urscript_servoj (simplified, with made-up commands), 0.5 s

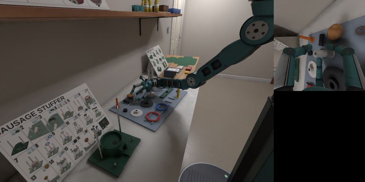R joints 28 33 42 101 -71 72, 661 -63 919, 62 53 -57, -43 -37 -82, 48, tips 0 -32 152, 28 16 152, -27 16 153. Torso joints 728. Base. Camera 238 673 1414, 42 -77 -47, -89 -46 -5
servoj([0.4825, 0.5743, 0.7344, 1.7653, -1.2321, 1.2579])
rq_move(173)
set_thumb([0.000, -0.032, 0.152])
set_index([0.028, 0.016, 0.152])
set_middle([-0.027, 0.016, 0.153])
set_torso([0.728])
set_base([0.000, 0.000, 0.0000])

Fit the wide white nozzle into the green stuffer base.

rq_move(198)
set_index([0.018, 0.011, 0.153])
set_middle([-0.017, 0.010, 0.153])
set_base([0.000, 0.000, -0.0001])
